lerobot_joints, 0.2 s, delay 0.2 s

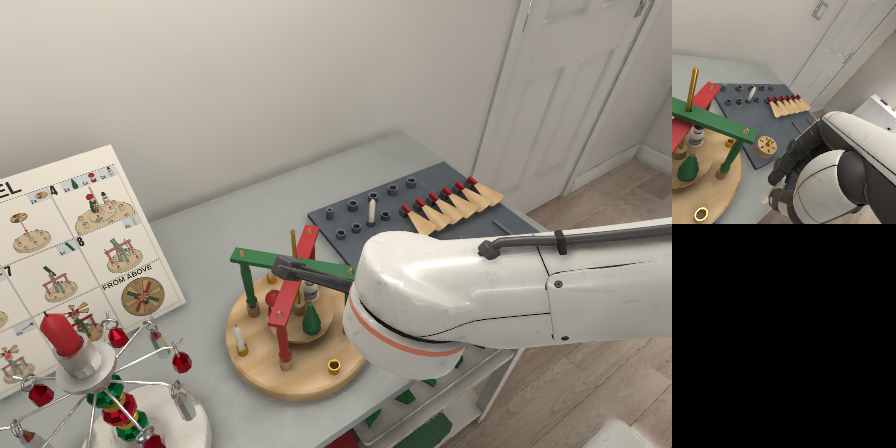R joints -48 -11 122 -70 98 89, 417 164 158, 9 -1 -100, 50 -86 6, 0, tips 21 55 176, 34 77 178, 8 73 178, -14 60 81, -31 59 73. Torso joints 395. Base. Camera 188 417 644, 61 -40 -68, -55 -84 1
{"j1.pos": -47.5, "j2.pos": -10.9, "j3.pos": 121.9, "j4.pos": -69.8, "j5.pos": 98.4, "j6.pos": 89.1, "grip.pos": 0, "thumb_x.pos": 21.4, "thumb_y.pos": 54.6, "thumb_z.pos": 176.2, "index_x.pos": 33.7, "index_y.pos": 77.4, "index_z.pos": 178.3, "middle_x.pos": 8.4, "middle_y.pos": 73.1, "middle_z.pos": 177.5, "ring_x.pos": -14.0, "ring_y.pos": 60.1, "ring_z.pos": 80.7, "little_x.pos": -30.5, "little_y.pos": 59.2, "little_z.pos": 73.3, "t1.pos": 394.6, "forward.pos": 0.0, "left.pos": 0.0, "turn_left.pos": 0.0}

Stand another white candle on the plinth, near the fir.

{"j1.pos": -49.4, "j2.pos": 2.0, "j3.pos": 110.4, "j4.pos": -69.1, "j5.pos": 111.8, "j6.pos": 96.6, "grip.pos": 0, "thumb_x.pos": 22.4, "thumb_y.pos": 61.0, "thumb_z.pos": 174.4, "index_x.pos": 33.2, "index_y.pos": 72.3, "index_z.pos": 176.9, "middle_x.pos": 8.3, "middle_y.pos": 71.5, "middle_z.pos": 176.8, "ring_x.pos": -14.2, "ring_y.pos": 60.1, "ring_z.pos": 80.6, "little_x.pos": -29.9, "little_y.pos": 59.3, "little_z.pos": 73.3, "t1.pos": 394.6, "forward.pos": 0.0, "left.pos": 0.0, "turn_left.pos": 0.0}
